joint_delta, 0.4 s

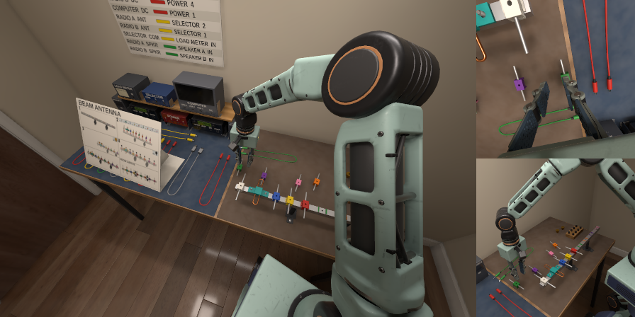R joints -31 43 26 93 -23 50 49, 381 406 82, 0 -1 -100, -30 95 -1, 30. Torso joints 346. Head 33 52. Camera -17 177 676, 52 34 -78, 55 -84 0

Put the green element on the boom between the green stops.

R478534494457495503504500 E499500
